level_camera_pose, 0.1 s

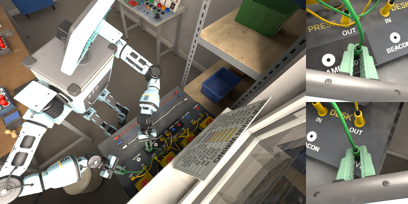R -196 932 62, 60 77 -21, -32 0 -95, 12. L -37 933 196, 11 77 -63, -98 0 -17, 12. Base. Camera 983, -1 87 50, 100 1 0
R451733265560577479468500405012 L491733299511577437402500483012 B500500500

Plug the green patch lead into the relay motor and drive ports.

R451733265560577479468499405000 L491733299511577437402500482000
